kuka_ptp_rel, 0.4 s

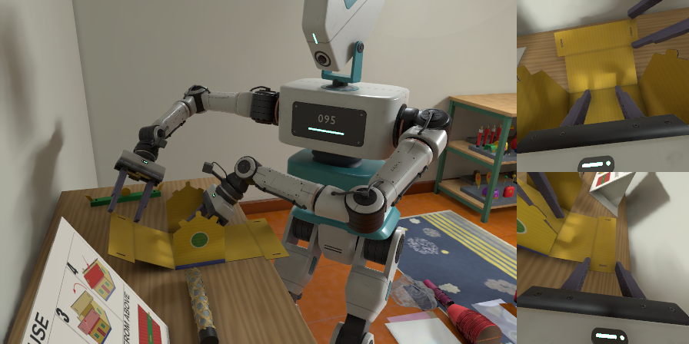R joints 103 103 -116 117 -84 26 -57, 487 -411 76, 76 31 -57, 63 -58 52, 61. L joints 66 -9 -86 88 -151 69 57, 458 -250 19, 52 -48 -70, -67 -74 0, 60. Torso joints 255. Base. Camera 1148 394 579, -80 -48 -36, -52 86 1

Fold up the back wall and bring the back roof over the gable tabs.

R: PTP_REL {A1 3.92, A2 7.96, A3 -5.82, A4 12.26, A5 -37.66, A6 -5.97, A7 20.28}
R: GRIP(57.2)
L: PTP_REL {A1 -0.12, A2 0.02, A3 -0.10, A4 -0.07, A5 -0.12, A6 -0.14, A7 0.03}
SET_torso({t1 1.3})
